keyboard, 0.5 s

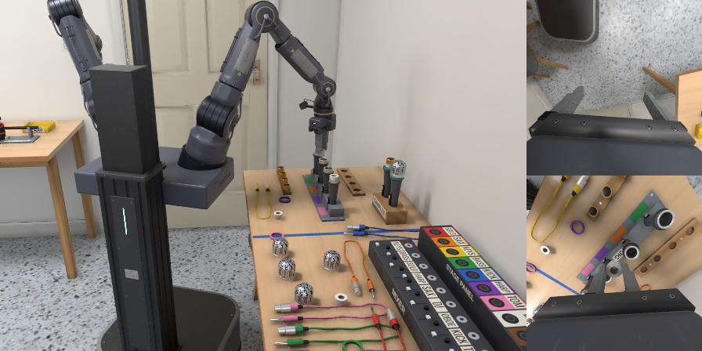R 209 549 1572, 0 100 0, 61 0 79, 29. L -681 447 1892, 0 100 0, -96 0 27, 110. Base. Camera 734, 0 38 92, 100 0 0

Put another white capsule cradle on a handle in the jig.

R> d12 f8 w33 x12
